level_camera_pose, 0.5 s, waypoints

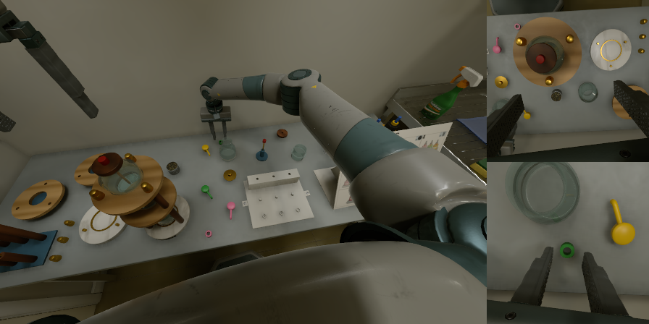R -117 637 596, 1 100 0, -100 1 -6, 42. L -353 208 245, 0 100 0, -97 0 -26, 128. Base. Head -15 55. Camera 1488, 0 82 57, 100 0 0
R471659399501600500400501494042 L412552311500600500403500474128 B500500500 E500500

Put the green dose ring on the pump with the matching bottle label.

R471668399
